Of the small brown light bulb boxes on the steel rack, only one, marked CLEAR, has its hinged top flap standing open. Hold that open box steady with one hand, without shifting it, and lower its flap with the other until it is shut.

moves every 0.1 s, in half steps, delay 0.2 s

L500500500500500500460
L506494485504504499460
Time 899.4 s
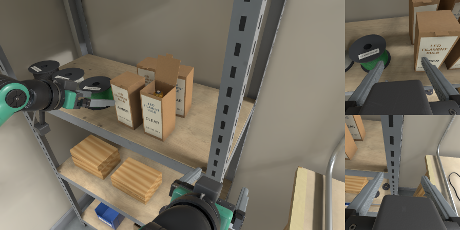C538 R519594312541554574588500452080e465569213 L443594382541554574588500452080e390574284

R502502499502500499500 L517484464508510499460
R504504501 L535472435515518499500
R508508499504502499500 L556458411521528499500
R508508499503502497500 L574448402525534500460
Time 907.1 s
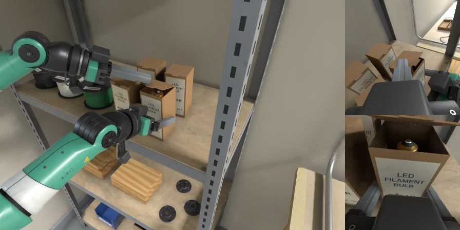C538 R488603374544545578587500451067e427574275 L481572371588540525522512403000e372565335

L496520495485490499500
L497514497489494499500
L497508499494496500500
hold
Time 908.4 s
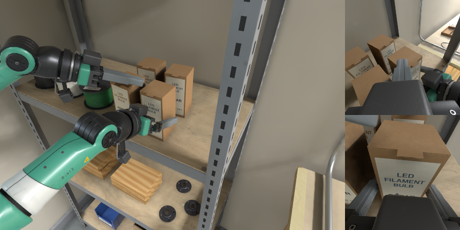C538 R488603374544545578587500451080e427574275 L475572369587539530533500406000e367568332

R456494422 L428490487503492490500
R450492410 L427490485504492492500
R448490406 L430490486504492492500
R453488413501500502500 L434490487504492492500
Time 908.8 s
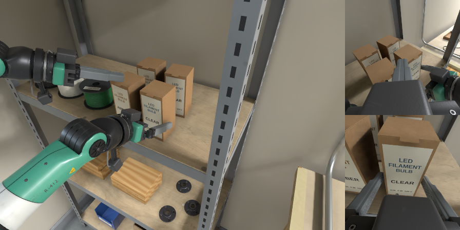C538 R482602364544545577587500451080e419572264 L462568367588533536538500407000e353572327

R456490422 L443492488504494492500
R466492438 L457494492504496492500
R473494452 L468494494502496495500
R486496471 L480498498
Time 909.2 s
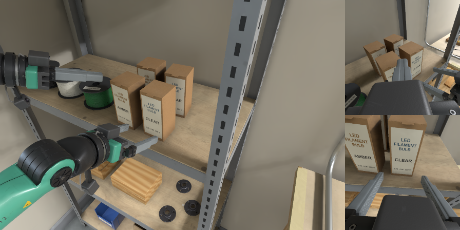C538 R473600350544546578587501451080e409568252 L451567365587528540542500409000e343574324

L491498499
hold
hold
hold
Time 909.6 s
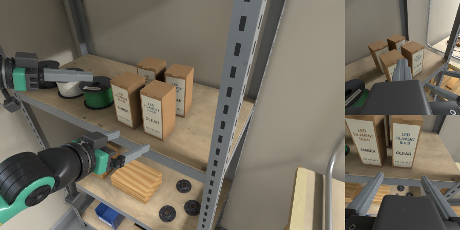C538 R471600345544545578587501451080e406566249 L448566364587526541543500410000e340574323

hold
hold
hold
hold
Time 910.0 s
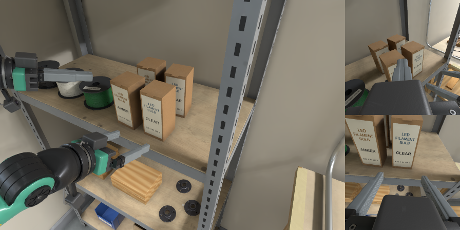C538 R471600345544545578587501451080e406566249 L448566364587526541543500410000e340574323

hold
hold
hold
hold
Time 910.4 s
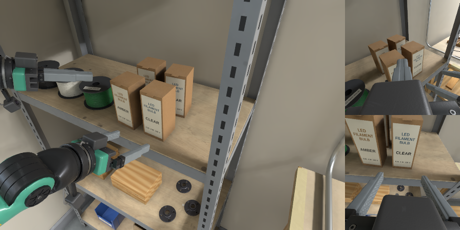C538 R471600345544545578587501451080e406566249 L448566364587526541543500410000e340574323

done
